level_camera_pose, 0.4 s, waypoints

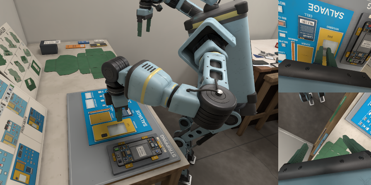R 41 247 986, 0 100 0, -42 0 -91, 110. L -56 454 497, 3 100 0, 35 -1 -94, 12. Base. Camera 518, 3 56 83, 100 -5 0
R510562496500600500458500409110 L486614374503600500535499406012 B500500500

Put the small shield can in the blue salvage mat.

L481616408503600501535500406011
